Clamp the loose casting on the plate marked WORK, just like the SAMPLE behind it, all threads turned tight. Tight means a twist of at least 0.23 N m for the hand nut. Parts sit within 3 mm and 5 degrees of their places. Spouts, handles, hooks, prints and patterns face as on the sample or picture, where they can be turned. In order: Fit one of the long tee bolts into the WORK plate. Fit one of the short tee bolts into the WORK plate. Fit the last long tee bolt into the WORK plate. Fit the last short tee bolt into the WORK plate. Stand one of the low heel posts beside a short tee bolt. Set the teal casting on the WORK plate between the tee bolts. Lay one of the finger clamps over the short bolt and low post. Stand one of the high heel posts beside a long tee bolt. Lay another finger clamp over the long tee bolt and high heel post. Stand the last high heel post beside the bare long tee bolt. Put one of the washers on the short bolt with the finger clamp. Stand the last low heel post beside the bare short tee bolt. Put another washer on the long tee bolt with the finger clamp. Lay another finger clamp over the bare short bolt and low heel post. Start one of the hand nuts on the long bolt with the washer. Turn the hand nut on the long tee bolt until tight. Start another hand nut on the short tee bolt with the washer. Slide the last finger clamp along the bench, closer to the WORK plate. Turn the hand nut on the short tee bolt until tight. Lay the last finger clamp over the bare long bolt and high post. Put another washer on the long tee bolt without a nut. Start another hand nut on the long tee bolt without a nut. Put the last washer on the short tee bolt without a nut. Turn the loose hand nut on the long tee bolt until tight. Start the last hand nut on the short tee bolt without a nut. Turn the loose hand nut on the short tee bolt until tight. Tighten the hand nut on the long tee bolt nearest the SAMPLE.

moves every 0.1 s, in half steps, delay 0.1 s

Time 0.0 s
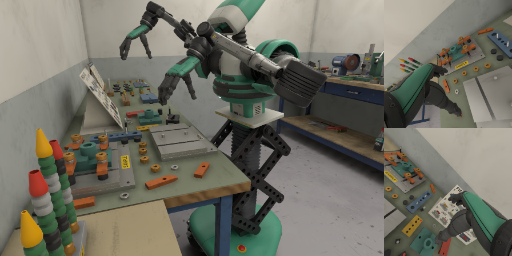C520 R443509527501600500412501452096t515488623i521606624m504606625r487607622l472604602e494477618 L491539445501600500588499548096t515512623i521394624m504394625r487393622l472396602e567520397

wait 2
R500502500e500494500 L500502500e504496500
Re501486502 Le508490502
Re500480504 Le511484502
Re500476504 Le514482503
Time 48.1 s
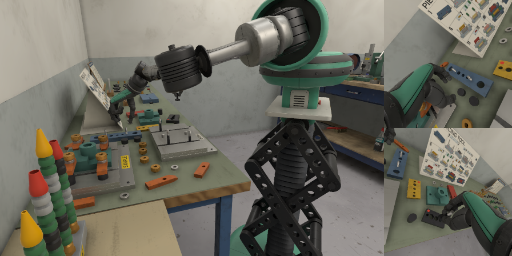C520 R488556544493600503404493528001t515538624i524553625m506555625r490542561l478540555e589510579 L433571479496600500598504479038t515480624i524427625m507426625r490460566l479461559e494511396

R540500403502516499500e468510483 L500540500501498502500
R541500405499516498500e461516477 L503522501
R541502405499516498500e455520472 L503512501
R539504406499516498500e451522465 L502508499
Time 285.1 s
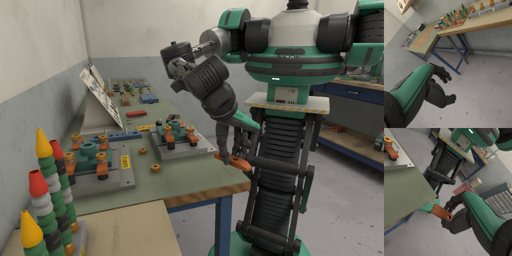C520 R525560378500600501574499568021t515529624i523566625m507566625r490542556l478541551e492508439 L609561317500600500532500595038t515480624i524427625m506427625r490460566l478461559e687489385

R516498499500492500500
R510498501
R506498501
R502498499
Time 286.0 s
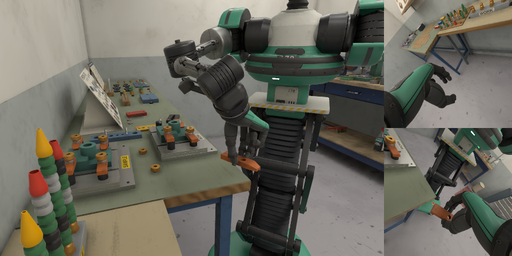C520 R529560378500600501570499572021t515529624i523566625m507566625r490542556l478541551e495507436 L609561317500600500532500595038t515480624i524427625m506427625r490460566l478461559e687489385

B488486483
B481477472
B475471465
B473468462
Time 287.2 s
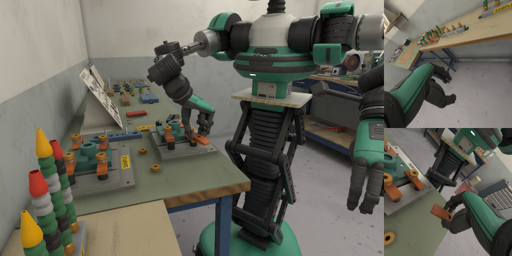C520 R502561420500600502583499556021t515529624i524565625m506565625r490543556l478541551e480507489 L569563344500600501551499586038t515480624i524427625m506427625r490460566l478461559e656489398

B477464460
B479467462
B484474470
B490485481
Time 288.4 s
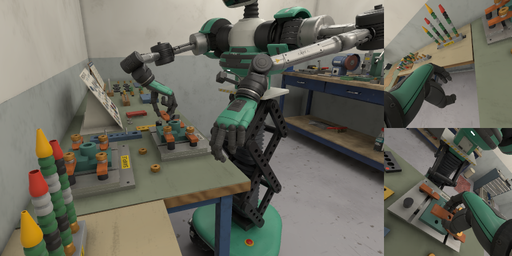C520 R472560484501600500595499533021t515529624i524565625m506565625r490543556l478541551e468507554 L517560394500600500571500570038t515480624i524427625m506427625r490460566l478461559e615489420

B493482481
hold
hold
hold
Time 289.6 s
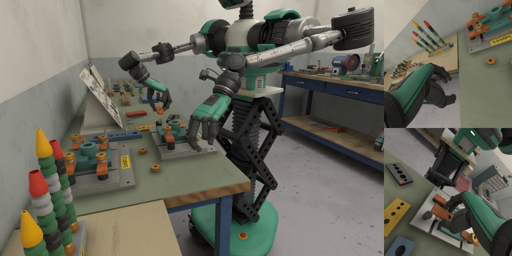C520 R469560494501600501596499528021t516529624i524565625m506565625r490543556l478541551e468507562 L509561402500600500574500567038t515480624i524427625m506427625r490460566l478461559e610489423

R497518507495496503500
R499524506
R498524501
R499520498
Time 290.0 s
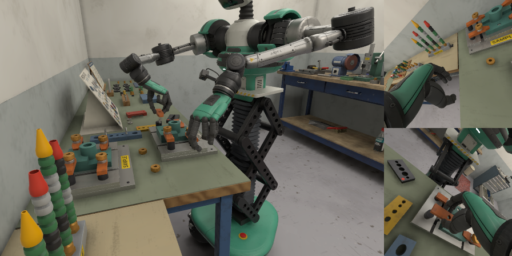C520 R468565495499600499595501530021t516529624i524565625m506565625r490543556l478541551e468509563 L509561402500600500574500567038t515480624i524427625m506427625r490460566l478461559e610489423

R502514499
R503510501
R501510502
R501514502
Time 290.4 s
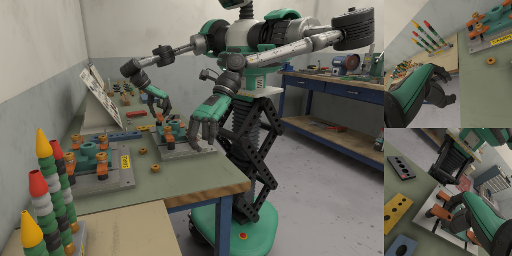C520 R468568495499600499595501530021t516529624i524565625m506565625r490543556l478541551e468510562 L509561402500600500574500567038t515480624i524427625m506427625r490460566l478461559e610489423

R501516502
R500518500
R502518499
R503512501
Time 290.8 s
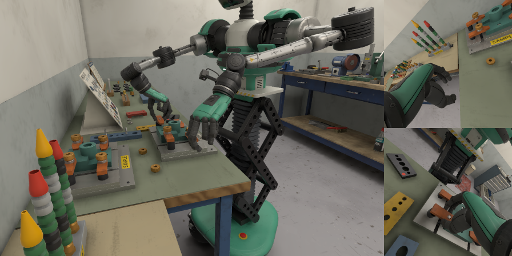C520 R468572495499600499595501530021t516529624i524565625m506565625r490543556l478541551e469512562 L509561402500600500574500567038t515480624i524427625m506427625r490460566l478461559e610489423

R501506502t501512497i499495499m500494498
R500504500t500504499i500498499m500498499
Rt500499500i500501500m500501500
Rt500499500i500501500m500501500
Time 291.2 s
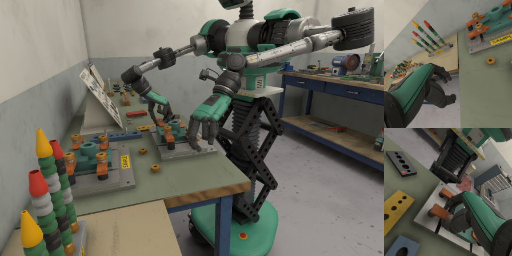C520 R469574495499600499595501530023t516528624i524566625m506566625r490543556l478541551e470513562 L509561402500600500574500567038t515480624i524427625m506427625r490460566l478461559e610489423

Rt500499500i500502500m500502500
Rt500498500i500503500m500502500
Rt500496500i500504500m500504500
Ri500502500
Rt500497500i500501500r500498504l500500503
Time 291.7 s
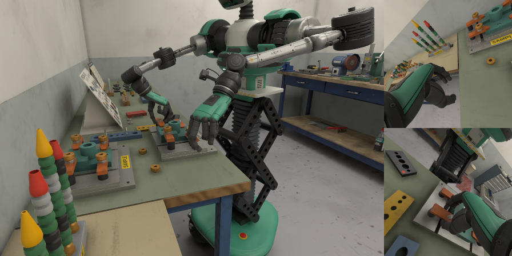C520 R469574495499600499595501530030t516525624i524570625m507570625r490543556l478541551e470513562 L509561402500600500574500567038t515480624i524427625m506427625r490460566l478461559e610489423

R501494502t499498500i500501500m500501500r500499504l500499503
R501482502m500501500r500498507l501498506
R500466500l500499504
R500452500r500500504l500500503
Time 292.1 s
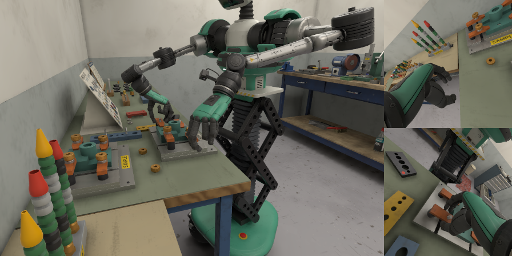C520 R469571495499600499595501530034t515522624i524571625m507571625r490541562l478540556e469511562 L509561402500600500574500567038t515480624i524427625m506427625r490460566l478461559e610489423

R499450506r500500502l500500502e489476509
R496456512r500500502
R494470516
R494486516r500500501l501500501
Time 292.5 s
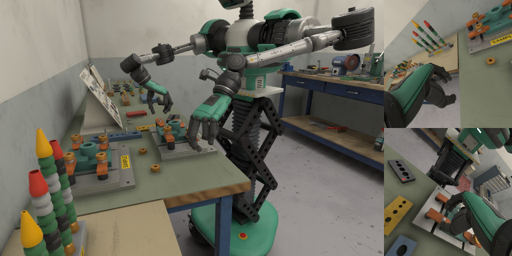C520 R468562496499600499595501530034t515522624i524571625m507572625r490540565l478540558e467507565 L509561402500600500574500567038t515480624i524427625m506427625r490460566l478461559e610489423

R496498512r500500501
hold
R499500503
hold
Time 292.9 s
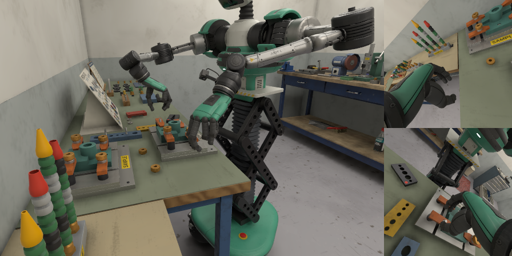C520 R467561499499600499595501530034t515522624i524571625m507572625r490540566l479540559e466507567 L509561402500600500574500567038t515480624i524427625m506427625r490460566l478461559e610489423

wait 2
Rt500499500i499502501
Rt500492502i498511503m499492496
Rt500480502i496522502m498476477
Rt500472499i494527498m499475462
Rt500475497i494522496m500485462
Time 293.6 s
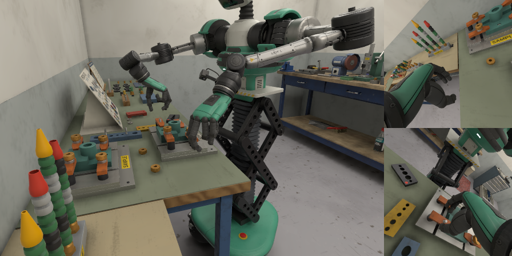C520 R467561499499600499595501530044t515513626i522584628m506560617r490540566l479540559e466507567 L509561402500600500574500567038t515480624i524427625m506427625r490460566l478461559e610489423

Rm500495475
Ri497505498m501497490
Rm501499494
hold
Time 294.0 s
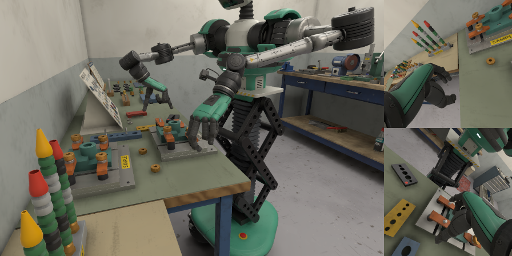C520 R467561499499600499595501530071t515488623i515605624m506543578r490540566l479540559e466507567 L509561402500600500574500567038t515480624i524427625m506427625r490460566l478461559e610489423

R491500508500504500500t500505501i500490502
R477500524500512500500t500510501i500484501
R459500543500524500500t500513501i500483496
R443498559500532500500t500511499i500487490
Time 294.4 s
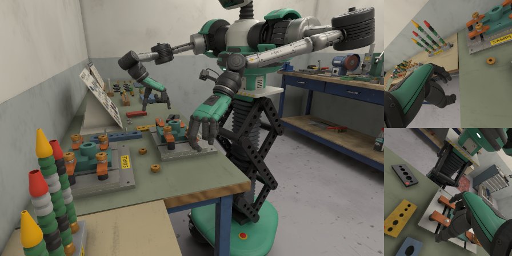C520 R464561502499600499597501524057t515496624i515592625m506544575r490540566l479540559e465508573 L510561402500600500574500567038t515480624i524427625m506427625r490460566l478461559e610489423

R433498569500536500500t500510493i501488484e487494572
R432500572499538498500t500512485i501490488e490492573
R431500571499538498500t501511484i501492493e496494567
R433500569502538499500t501510489i500498498e500496559
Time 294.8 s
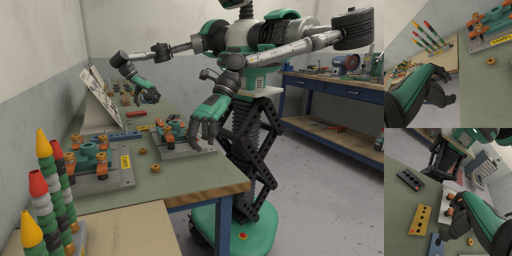C520 R449561517499600499600501496033t515512614i516576609m506544575r490540566l479540559e463507588 L509561402500600500574500567038t515480624i524427625m506427625r490460566l478461559e610489423

R432498568502538499500t500504495i500497499e501494554
R433500569500538500500t500503498e502494551
R433506569500538500500i500499500
R434516567500538500500t501504499i501497499m500500498r500500499
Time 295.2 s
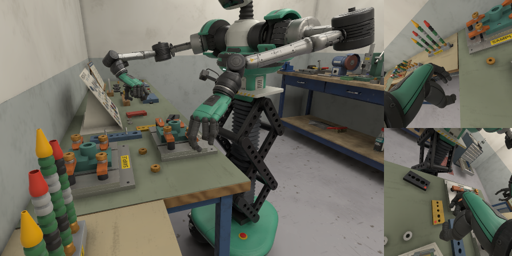C520 R434561532500600500595500468024t516519606i517573607m506544575r490540566l479540559e463506599 L509561402500600500574500567038t515480624i524427625m506427625r490460566l478461559e610489423

R444540557500538500500t500501500i500500501m499500500r501500500
R459566540500538500500t500503500i500496499m500500499r500500499
R476572522500532500500t500500501i499501501m500500501r500500501
R491562508500526500500i500501500
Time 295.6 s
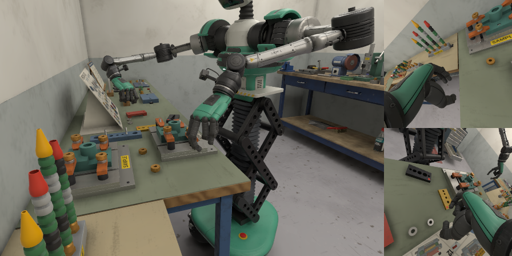C520 R424572543501600500582499442021t516521606i517570607m506544574r490540566l479540559e465510603 L509561402500600500574500567038t515480624i524427625m506427625r490460566l478461559e610489423

R498544501500518500500
R502526499i500501500
R502512499
R500506500
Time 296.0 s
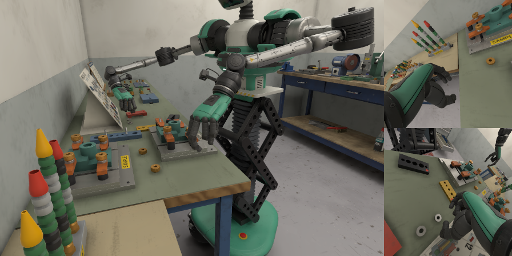C520 R423580543501600500575499434022t516521607i517572608m506544574r490540566l479540559e466513604 L509561402500600500574500567038t515480624i524427625m506427625r490460566l478461559e610489423

hold
R500500500500502500500
hold
hold
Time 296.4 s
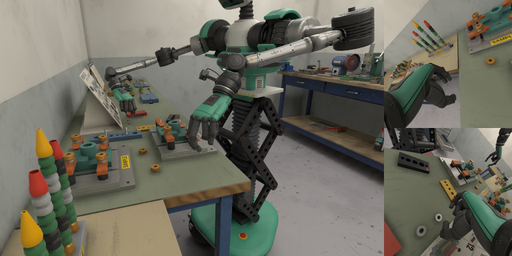C520 R423581543501600500575499434022t516521607i517572608m506544574r490540566l479540559e466513604 L509561402500600500574500567038t515480624i524427625m506427625r490460566l478461559e610489423

R503524501e500502496
R504548502501498502500
R501552502
R500544500
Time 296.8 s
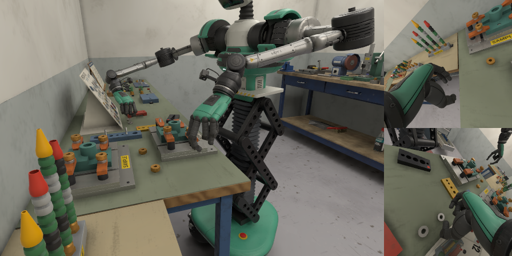C520 R423587544500600500575500434022t516521607i517572608m506544574r490540566l479540559e466515602 L509561402500600500574500567038t515480624i524427625m506427625r490460566l478461559e610489423

R500534500
R502524499
R500516500
R500510500
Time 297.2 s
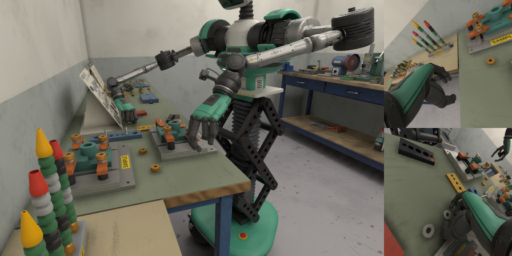C520 R424594544500600500575500434022t516521607i517572608m506544574r490540566l479540559e467517599 L509561402500600500574500567038t515480624i524427625m506427625r490460566l478461559e610489423

R500506500
R500506500t500501500
hold
Rt501503500i500498501
Rt501505500i500496501
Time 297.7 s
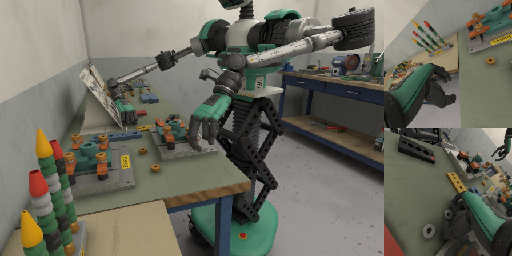C520 R424595543500600500575500434021t516522606i517572607m506544574r490540566l479540559e467518598 L510561402500600500574500567038t515480624i524427625m506427625r490460566l478461559e610489423

hold
Ri500496501
Rt500502500i500496501
Rt500502500i500496501
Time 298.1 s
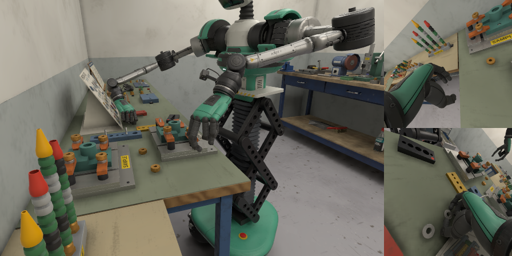C520 R423595543500600500575500434014t517526606i517567607m506544574r490540566l479540559e467518598 L510561402500600500574500567038t515480624i524427625m506427625r490460566l478461559e610489423

Rt500503500i500496501
Rt500503500i500496501
R499506503t500499500i500500501r500500499
Rt500502499i500498499m500500498r500500498l500500499
Rt501504498i501496498m500500497r500500497l500500497
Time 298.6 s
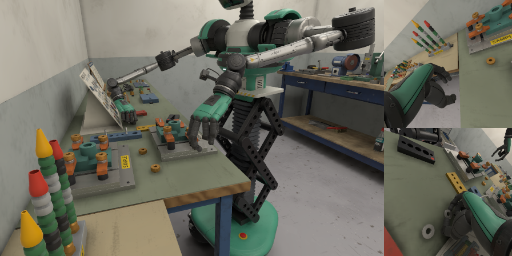C520 R424595543500600500575500434012t517527606i518565607m506544574r490540566l479540559e467518598 L510561402500600500574500567038t515480624i524427625m506427625r490460566l478461559e610489423

Rt501505498i501495498m500500497r500500497
Rt501505499i501494499m500500497r500500497l501500498
Rm500500497r500500497l501501498
Rm500500497r500500497l501501498
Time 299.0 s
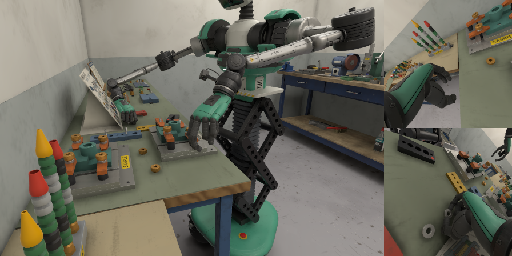C520 R423595543500600500575500434010t518529606i518564607m506544570r490540562l479540556e467518598 L510561402500600500574500567038t515480624i524427625m506427625r490460566l478461559e610489423

Rt500505498m500500497r500500497l500500498
Rm500500497r500500497l500500498
R499502503 L497500502
R501488502m500500497r500501498l500501498 L480498510500502500500
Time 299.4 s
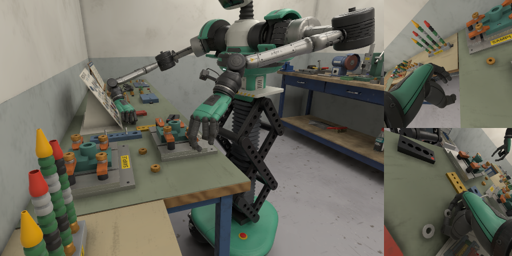C520 R423595543500600500575500434010t518529606i518564607m506544566r490540559l479540553e467518598 L510561402500600500574500567038t515480624i524427625m506427625r490460566l478461559e610489423

R503470501 L459496522500506500500
R499448498 L438498533500510500500
R500432500t500504498m500501498r499501499l500501499 L423498543500512500500
R502416499500508500500e498464537 L415498545500512500500
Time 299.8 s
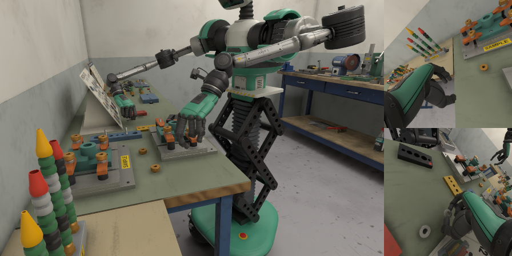C520 R424585543500600500575500434010t518529606i518564608m506544564r490541557l478541551e466514603 L497561408500600500579500562038t515480624i524427625m506427625r490460566l478461559e598487421

R506404494500516500500e499460543 L415502545500512500500
R520406480499522498500r500501499e502462544 L417506544500512500500
R535418463499524498500e505474537 L421516544500512500500
R550444444500524500500e507488526 L435540535500512500500
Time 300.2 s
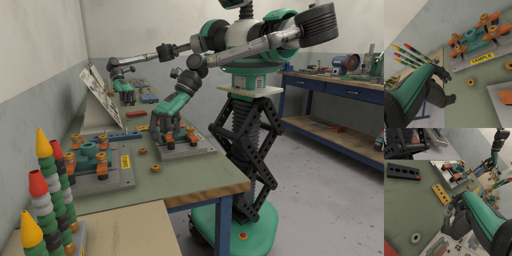C520 R427565539500600500565501424010t518529606i518564608m506545562r490542556l478542551e467506612 L479563418501600501584499555038t515480624i524427625m506427625r490460566l478461559e580487422

R561468429500526500500e504494514 L451560527500512500500
R568486425499526498500e502498506 L475562514499510503500
R570496424499526498500e499502498 L492552503499506503500
R572500423499526498500e496504491 L502534499500504500500
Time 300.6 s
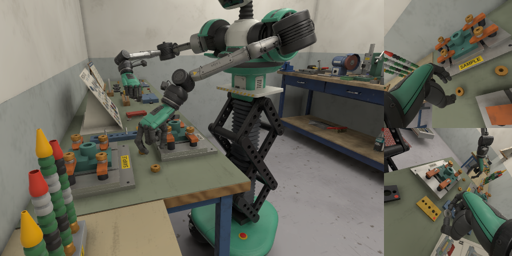C520 R441561523500600501549501413010t518529606i518564608m506545562r490542556l478542551e467506614 L472575422501600501587499548038t515480624i524427625m506427625r490460566l478461559e571492424

R569498422500526500500 L503518498
R568498425500524500500 L502510499
R570500424497524499500
R570504424497526499500
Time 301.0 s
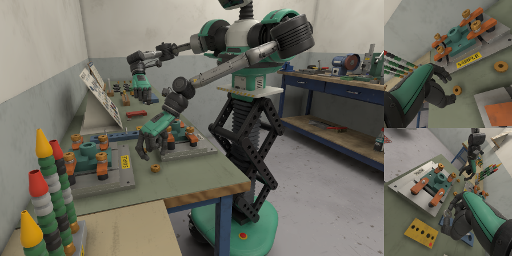C520 R457561506500600501532501405010t518529606i518564608m506545562r490542556l478542551e466507609 L472578422501600500588499547038t515480624i524427625m506427625r490460566l478461559e570493425

R567504426500526500500
R553508442500520500500e492502458
R536514460498514501500
R519516481498510501500 L501500502
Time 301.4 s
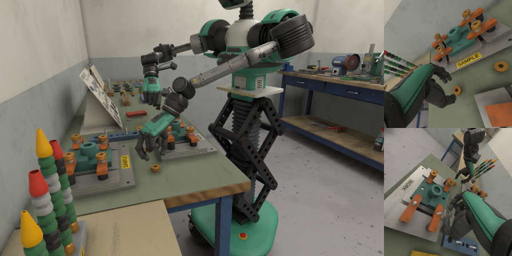C520 R467562494500600501518501402010t518529606i518564608m506545562r490542556l478542551e464508601 L472578421501600500588499548038t515480624i524427625m506427625r490460566l478461559e570493425

R507516496i501493497r500501500
R500510500
hold
R500500500
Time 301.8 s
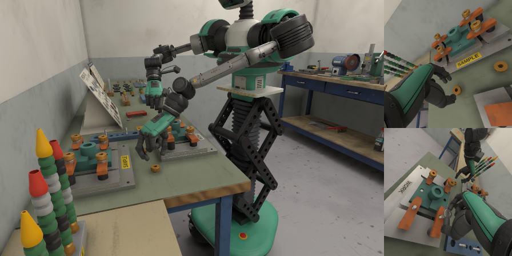C520 R469565492500600500515500401010t518529606i518564608m506545562r490543556l478542551e464510599 L472578422501600500588499548038t515480624i524427625m506427625r490460566l478461559e570493425

hold
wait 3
R497506499499500498500
R496514500 L500502500
R496522500 L500510500
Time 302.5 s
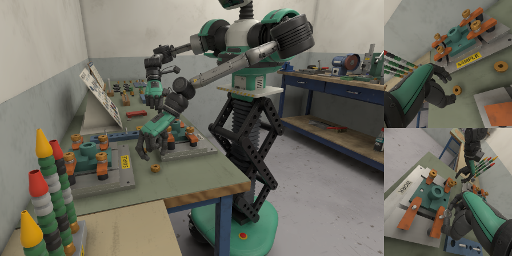C520 R469566492500600500515500401010t518529606i518564608m506545562r490543556l478542551e464510599 L472578422501600500588499548038t515480624i524427625m506427625r490460566l478461559e570493425

R498526501 L500520500
R500520500 L500532500499500503500e491510504
R500514500 L501536502
R501512502 L501532502500500500500
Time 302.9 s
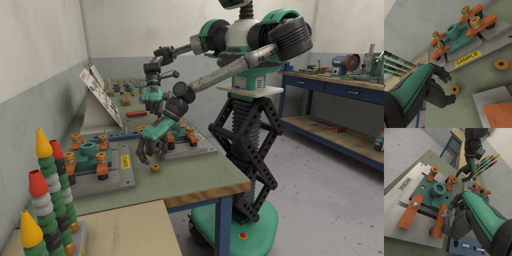C520 R468571492500600500515500401010t518529606i518564608m506545562r490543556l478542551e465512599 L472583422500600500588500548038t515480624i524427625m506427625r490460566l478461559e569495425

R501514502 L502526499t500497500i500503500m500503500
R500512500t499504499 L500516500t500495500i500505500m500505500
R500510500 L500510500t500495500m500505500
R500508500 L500506500i500502500m500501500r500500499
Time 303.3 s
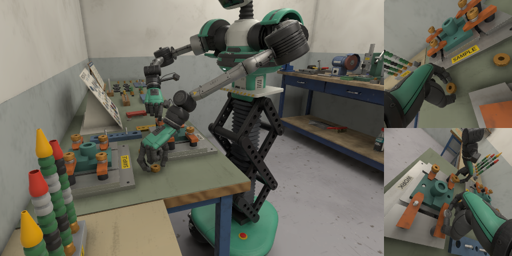C520 R468573492501600500515500401010t518529606i518564608m506545562r490543556l478542551e465513599 L472588422501600500588499548033t515478624i524430625m506429625r490460566l478461559e568497426

R500506500t500503499i501495498 Lt500492498i500504499m500503499r500500497l501499498
R500504500t500501499i500498499 Lt500496500i500505500m500505500r500500499l501500500
Rt500499500i500501500 Lt500497500m500504500r500500501l500500501
Ri500501500 Lt501500500i500499500m500499500
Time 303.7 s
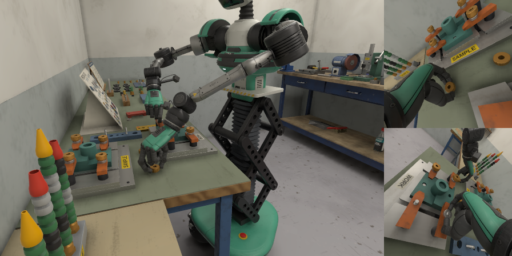C520 R468575492500600500515500401011t517529607i518564608m506545562r490543556l478542551e465514599 L472589422501600500588499548024t515473624i524434625m506434625r490460565l479461559e568498426

Rt500498500i500502500 Lt501494498i499500499m500500499r500500499l500500499
Rt500497500i500502500 Lt501489498i499502499m500502499r500500497l501500497
R500500500t499494500i499505500m500500502r500499501l500499501 Lt500490498i499505499m500504499
Rt499496500m500499506r500500503l500500503 L500500500t500491498i499506499m500505499r500500497l501499497
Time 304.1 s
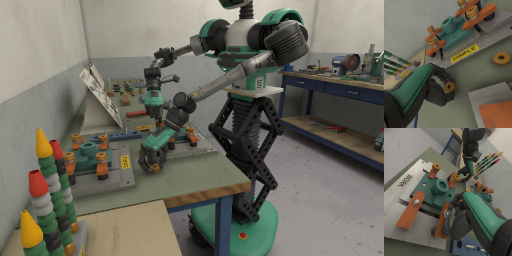C520 R468575492500600500515500401014t517526607i517567608m506545562r490543556l478542551e465514599 L472589422501600500588499548024t516471624i524433625m506433625r490460565l479461558e568498426

Rt500498500m500498507r500499504l500499504 Lt500491497i499507498m500506498r500500497
R501492502m500499507r500499503l501497504 L500492500l501500498
R501478502m500500506r500497504l501498505 L500476500t500490497r500500497l500500498
R498462504r500498504 L500456500
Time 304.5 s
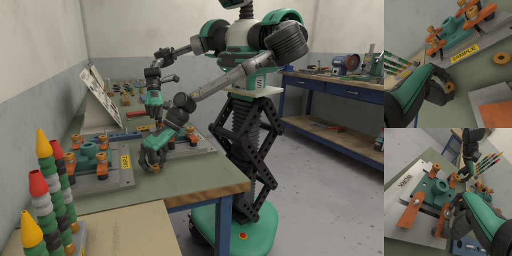C520 R468574492501600500515500401019t517523607i517571608m506543571r490541560l478540556e465513599 L472588422501600500588499548023t515472624i523434625m506434625r490460561l479460555e568497426

R494448509 L501438502i500505499r500499497l500500498
R481444526501498497500t500499500i500502500r500500502l500500502 L500420507500492500500e515462493
R462452551502492499500m500500501r500500502 L500410514500480500500r500499498l500499498e509456496
R446470571500488500500 L498416534500470500500
